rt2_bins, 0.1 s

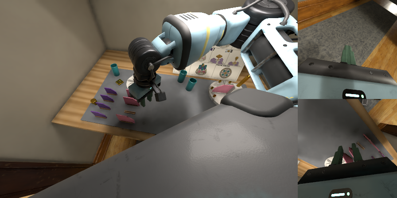R 395 -117 932, 0 0 -100, -35 94 0, 28. L -161 268 388, -82 0 -57, 0 100 0, 0. Base. Head -25 56. Camera 182 -30 1290, 51 -24 -83, -42 -91 0

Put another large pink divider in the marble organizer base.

0 129 148 126 128 128 157 190 128 128 128 128 128 128 254 128 128 128 128 128
